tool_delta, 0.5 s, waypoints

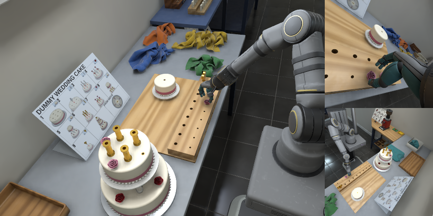R 113 807 848, 0 100 0, -52 -1 85, 41, tips 13 12 105, 20 66 106, 6 66 106. Base. Camera 902, -8 71 70, 99 11 0

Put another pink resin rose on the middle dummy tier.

R493503529499500501495t500502500i500498500m500497500 B500500500
